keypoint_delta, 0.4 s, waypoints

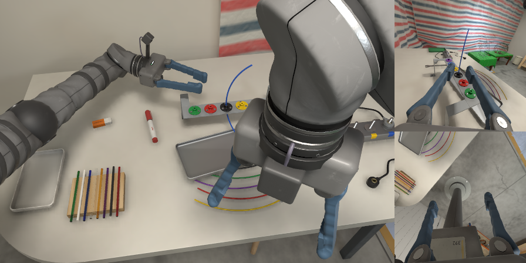R 82 345 168, 0 100 0, 88 0 -47, 124. L -3 530 658, 95 9 -31, -31 3 -95, 30. Camera 1510, -1 74 67, 100 2 0

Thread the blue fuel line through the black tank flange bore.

L490494503500499500500500500
